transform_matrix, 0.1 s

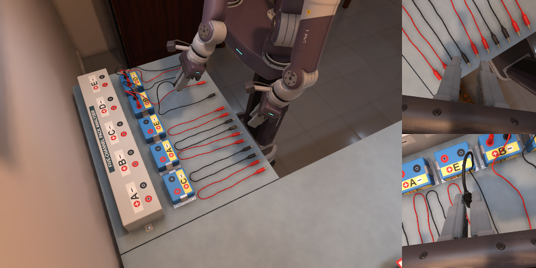R 403 100 197, 49 -12 -86, -16 -99 4, 11. L 245 336 197, 25 -23 -94, -67 -74 0, 25. Base. Camera 613 705 870, -24 -49 -84, -90 44 0
right matrix: 0.857 -0.163 0.488 0.403 -0.121 -0.986 -0.117 0.100 0.500 0.041 -0.865 0.197; gripper: 0.011
left matrix: 0.697 -0.673 0.247 0.245 -0.632 -0.740 -0.231 0.336 0.338 0.005 -0.941 0.197; gripper: 0.025
base: 0.000 0.000 0.000

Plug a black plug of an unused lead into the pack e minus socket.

right matrix: 0.732 -0.186 0.656 0.433 -0.128 -0.982 -0.136 0.102 0.669 0.016 -0.743 0.178; gripper: 0.000
left matrix: 0.697 -0.673 0.247 0.245 -0.633 -0.739 -0.231 0.336 0.338 0.005 -0.941 0.197
